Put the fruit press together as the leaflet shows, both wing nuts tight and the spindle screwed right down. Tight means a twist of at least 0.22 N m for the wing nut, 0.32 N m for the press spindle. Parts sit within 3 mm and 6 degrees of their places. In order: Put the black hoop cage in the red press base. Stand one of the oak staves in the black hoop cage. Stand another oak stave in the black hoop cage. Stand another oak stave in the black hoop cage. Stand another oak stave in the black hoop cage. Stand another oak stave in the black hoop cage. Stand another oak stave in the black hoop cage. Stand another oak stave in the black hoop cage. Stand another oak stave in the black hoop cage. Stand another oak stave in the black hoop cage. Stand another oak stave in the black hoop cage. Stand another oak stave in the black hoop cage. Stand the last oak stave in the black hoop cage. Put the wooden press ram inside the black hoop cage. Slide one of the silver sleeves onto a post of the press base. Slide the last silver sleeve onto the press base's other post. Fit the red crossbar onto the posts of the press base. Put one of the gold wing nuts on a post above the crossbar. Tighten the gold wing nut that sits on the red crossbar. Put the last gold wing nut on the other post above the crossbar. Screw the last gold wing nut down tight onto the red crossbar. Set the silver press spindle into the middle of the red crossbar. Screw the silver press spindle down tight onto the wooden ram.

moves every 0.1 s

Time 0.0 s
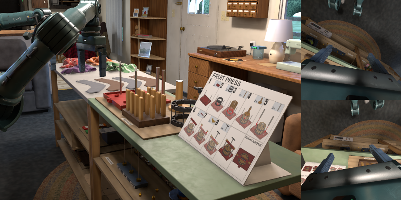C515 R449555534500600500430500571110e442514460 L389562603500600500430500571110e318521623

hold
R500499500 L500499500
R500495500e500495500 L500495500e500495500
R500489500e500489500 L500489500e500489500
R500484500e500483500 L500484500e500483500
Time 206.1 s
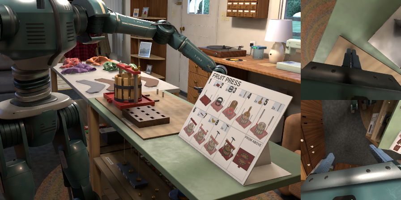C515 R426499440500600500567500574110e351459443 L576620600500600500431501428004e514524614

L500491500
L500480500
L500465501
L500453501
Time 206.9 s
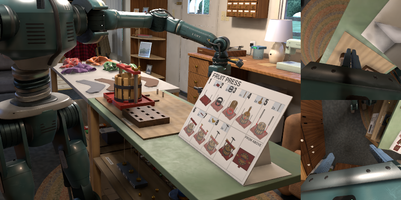C515 R426499440500600500567500574110e351459443 L576587600501600500431500428004e509513626

L500459500
L500470500
L501482500
L501490500
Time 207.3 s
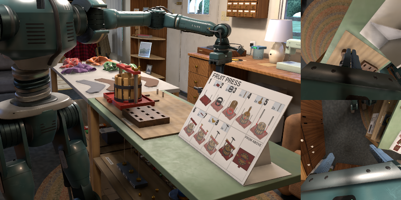C515 R426499440500600500567500574110e351459443 L576575600500600500431500428004e507510629

L500496500
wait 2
L500500500
B500500501
B499501508
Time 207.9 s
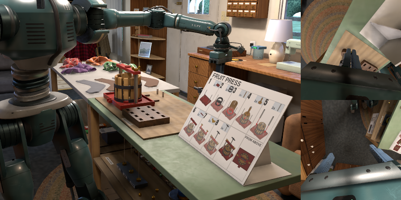C515 R426499440500600500567500575110e351459443 L576575600500600500431500428004e507510629

B498501522
B497501538
B496502552
B496503563
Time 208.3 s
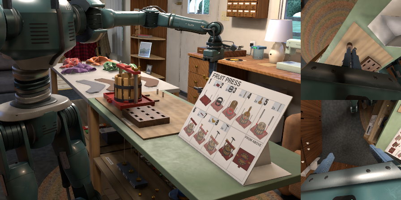C515 R436499445500600500559500581110e362459441 L569575619500600500438500421004e498510640

B495503570
B495502573
B495502572
B495503568
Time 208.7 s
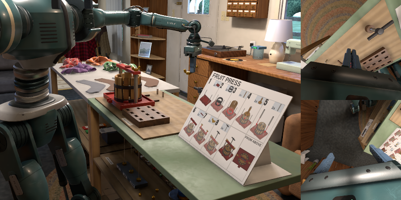C515 R456499458500600499541501591110e384459438 L550575656500600500456500410004e476510662

B496503560
B497502548
B498501534
B499500517
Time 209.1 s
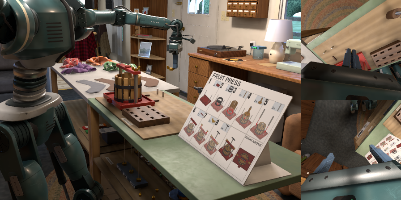C515 R468499469500600499527501596110e400459439 L533575679500600500470500405004e458510674

hold
hold
hold
hold
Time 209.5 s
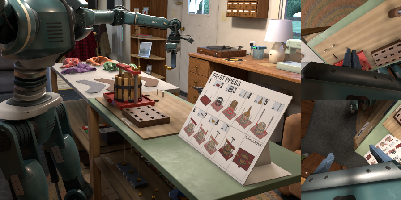C515 R469499469500600500526500596110e401459439 L532575679500600500470500404004e458510674

hold
hold
hold
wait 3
L498490501500499500500
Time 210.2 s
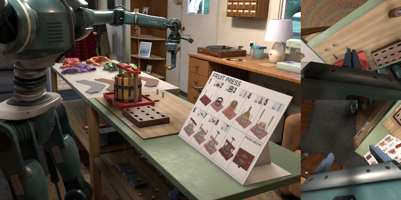C515 R469499469500600500526500596110e401459439 L532575680500600500471500404004e458510675

L494481502
L479476507500497500500
L462477513500496500500
L451481518500496500500
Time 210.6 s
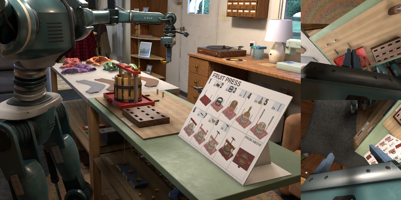C515 R469499469500600500526500596110e401459439 L523566683500600500474500403004e448510679

L448485519500496500500
L447488519500495501500
L447489519500495501500e452513505
L446489519500496501500
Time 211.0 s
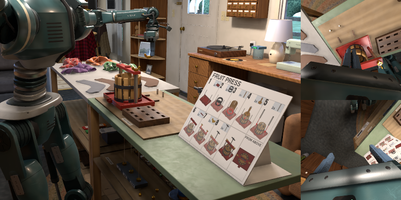C515 R469499469500600500526500596110e401459439 L501561691501600501481501402004e427515684

L446489519499496500500
L446489519500496501500e452501496
L448490519500496501500e453488494
L450494518500496501500e455479492
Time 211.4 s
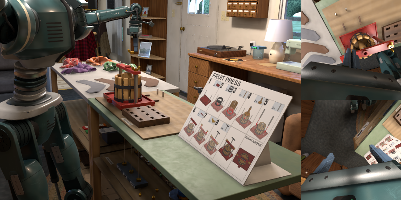C515 R469499470500600500526500596110e401459439 L479556699500600500487500401004e407515683

L455499516500496500500e460484490
L470511511500497500500e473496491
L485521506500498500500e486503495
L496519502e495504498
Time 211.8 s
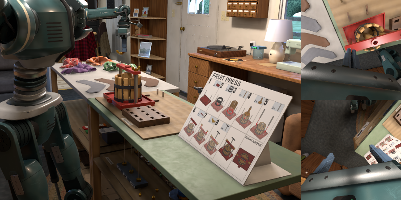C515 R469499469500600500526500596110e401459439 L466560704501600500491500400004e395512680

L499511500
L500504500500499500500
hold
hold
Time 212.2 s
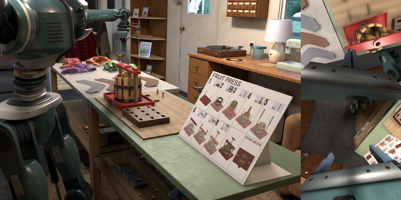C515 R469499470500600500526500596110e401459439 L465563705500600500492500400004e395512679

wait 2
L500501500
L500503499
L500505499
L500505499
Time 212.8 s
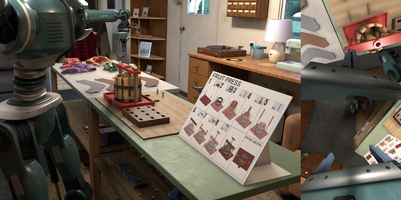C515 R469499469500600500526500596110e401459439 L465564704500600500492500400004e395513679

L499505500
L499505499499500500500
L500506499
L500506500
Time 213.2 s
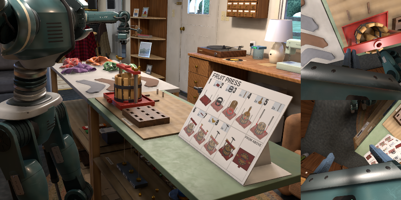C515 R469499469500600500526500596110e401459439 L465567704500600499492499400004e395513679

L500506500
L500505500
L500505500
L500506500
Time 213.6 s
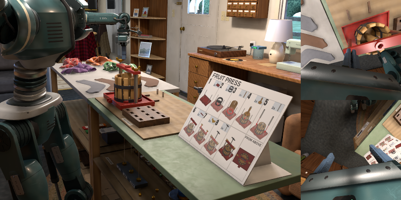C515 R469499469500600500526500596110e401459439 L465569704500600500492500400004e395513679

L500506500
L500504499500503500500
L500502498500510500500e500502500
L500500497500516500500
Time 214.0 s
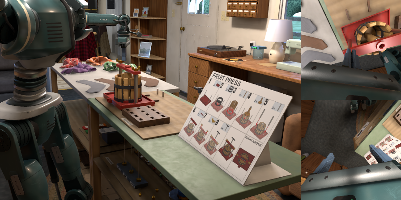C515 R469499469500600500526500596110e401459439 L465571704500600500486500401004e395513679

L499500496500518500500
L499500496500519500500
L499500496500519500500e498502499
L498500497500519500500e498503499
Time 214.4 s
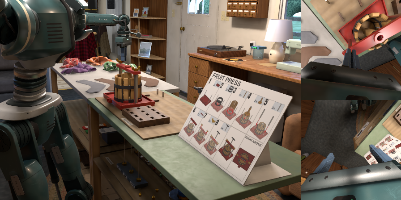C515 R469499470500600500526500596110e401459439 L465571702500600500460500408004e394513679

L498500497500518500500
L498500497500518501500
L498500497500519501500
L497500497500519501500
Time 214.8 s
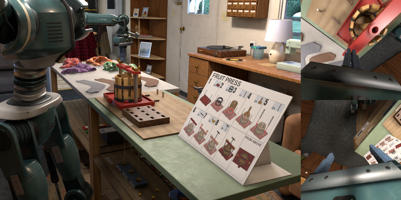C515 R469499469500600500526500596110e401459439 L464571701500600500437500423004e393513679

L497500497500518501500e498502499
L497500498500515501500
L498500499500509501500
hold
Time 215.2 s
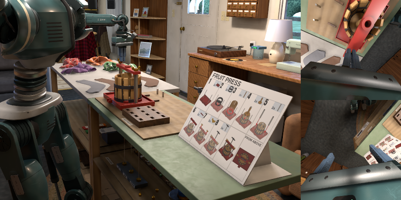C515 R469499469500600500526500596110e401459439 L463571700500600500422500438004e392513678

hold
L499500500500500500540
L499500500500500500540
L500500500500500500540
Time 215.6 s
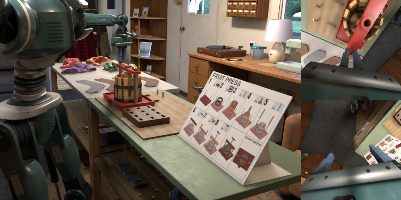C515 R469499469500600500526500596110e401459439 L463571700500600500421500438017e391513678

L501500500500500500540
L501500500500500500532
hold
hold
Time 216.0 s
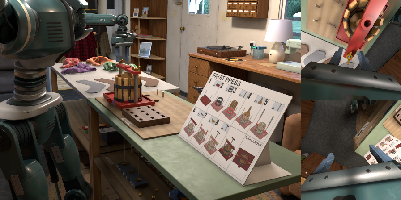C515 R469499469500600500526500596110e401459439 L463571700500600500421500438053e392513678

hold
hold
L497500503
L495500506
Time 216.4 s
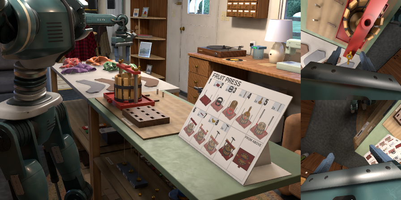C515 R469499469500600500526500596110e401459439 L462571701500600500421500438058e392513678

L493500509
L493500509
L494500507
L497500505
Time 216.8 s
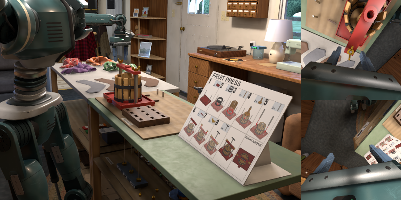C515 R469499469500600500526500596110e401459439 L460571704500600500421500438058e390513678

L498500516500496500500
L500500531500492500500e512503505
L507501534500490500500
L517501525500489500500
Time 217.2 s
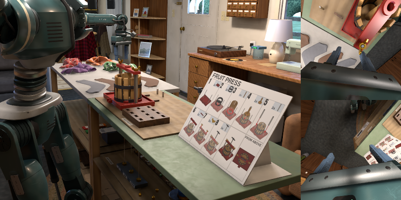C515 R469499470500600500526500596110e401459439 L461571714500600499428499431059e395514679

L525500508501489500500
L528500493501489500500
L520501480501489500500
L509500473500489500500e497504499
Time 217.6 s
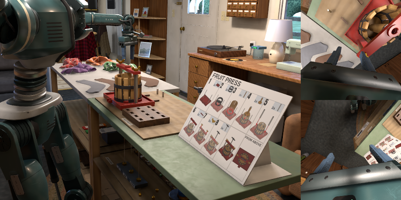C515 R469499470500600499526500596110e401459439 L470571711500600500441500419058e402513682

L491500476500489500500e483504495
L476500485500489499500e473503491
L468500499500489500500
L467500513499489500500
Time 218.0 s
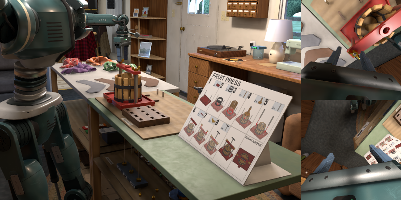C515 R469499469500600500526500596110e401459439 L461571707500600500455500411058e393514679

L476501525499489500500
L491501530500489500500
L510501524500490500500e519501508
L523500515501490500500e526503510
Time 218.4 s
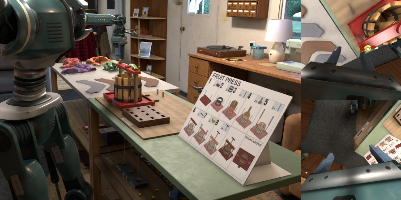C515 R469500469500600500526500596110e401459439 L459572717500600499469499405058e394513679

L528500500501489500500e523503508
L526500487501489500500
L513501477500489500500
L497500473500489500500
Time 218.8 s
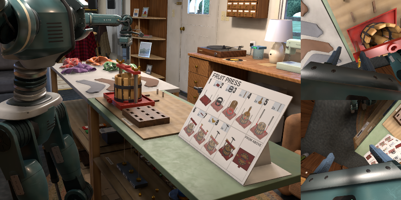C515 R469499470500600500526500596110e401459439 L467572712500600500485500401057e400514681

L479500479500489500500
L468500489500490500500e470504488
L466500504500489500500
L471501517500489500500
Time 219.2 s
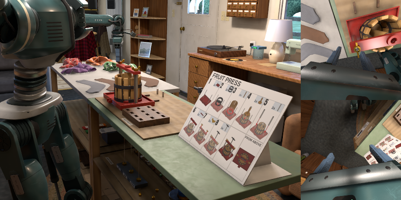C515 R469499469500600500526500596110e401458439 L455572709500600500501500400058e389514677

L486501524499489500500
L504500526499490500500
L519500519500489500500
L528501508501489500500e525502510
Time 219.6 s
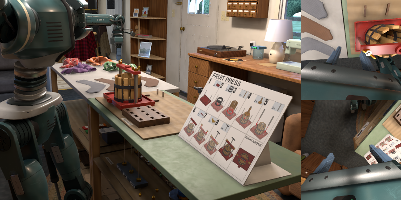C515 R469499470500600500526500596110e401459439 L458572718500600499517499401058e393514679

L527501493501489500500e517504506
L519500480501489500500
L501500474500489499500
L485500472500489499500
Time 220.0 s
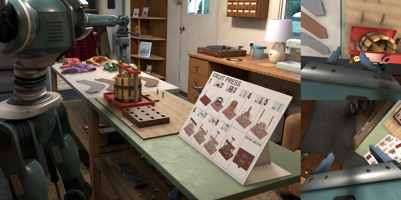C515 R469499470500600499526501596110e401458439 L462572710500600500532500405057e396514680

L472500481500489500500
L466500493499490500500e471503486
L470500508499490500500
L481500520500489500500
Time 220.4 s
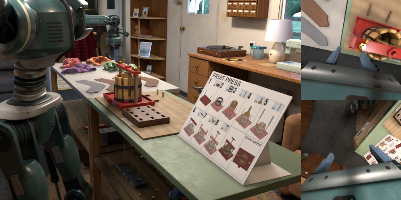C515 R469499469500600500526500596110e401459439 L450572709501600500546499411059e384515675

L499500526500489501500
L514501525500489500500
L525501514500489500500
L528501501500489500500e523503510
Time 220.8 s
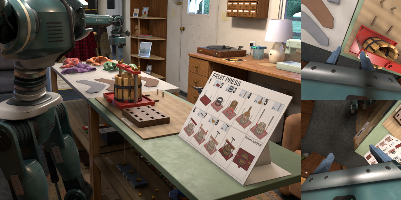C515 R469499470500600500526500596110e401459439 L456572717500600499560499420058e391514678

L520500495501493500500
L509500497
hold
hold
hold
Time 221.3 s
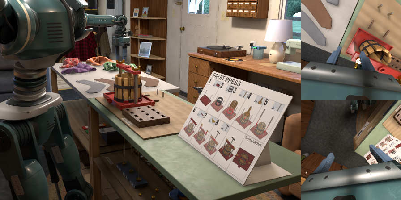C515 R469499470500600500526500596110e401459439 L460572716500600500563500423058e395515679

hold
L500500486500495500500
L498500473500491500500
L486500468499489500500
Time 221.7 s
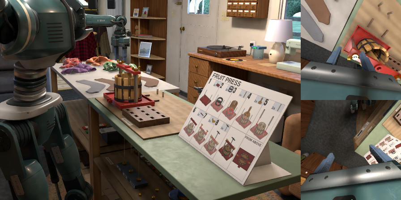C515 R469499470500600499526500596110e401459439 L459573709500600501569500428057e392514678

L480501474499490500500e473503487
L494504486499494500500e493506496
L515508498
L518507503
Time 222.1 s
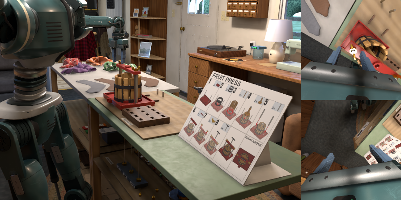C515 R469499469500600500526500596110e401458439 L459575704500600500575500433058e388516677

hold
hold
hold
L500500500500500500460
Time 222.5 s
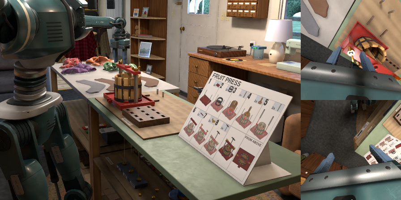C515 R469499469500600500526500596110e401459439 L460575704500600500575500433057e390516678

L501500500500500500460
L500500500500500500460
L500500500500500500460
L500500500500500500465
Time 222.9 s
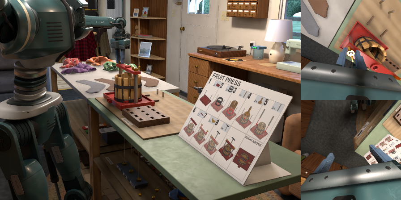C515 R469499469500600500526500596110e401459439 L460575704500600499575500434022e390516678

L500500500
hold
hold
L500500500500503500500
L500500500500517500500
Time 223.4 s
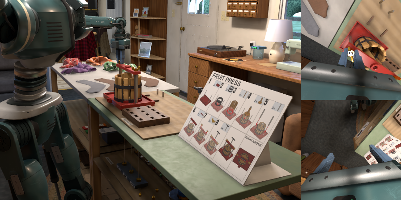C515 R469499469500600500526500596110e401459439 L460575704500600499574500432019e390516678

L500500500500533500500e500500500
L500500500500541500500
L500500500501542500500
L499500500501543500500e500500500
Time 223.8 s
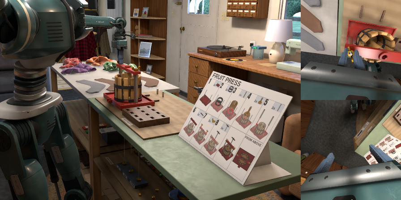C515 R469499469500600500526500596110e401459439 L460575704500600500529500404019e390514678

L499500500500543500500
L499500500500543500500
L499500500500541500500e500499500
L500500500500533500500
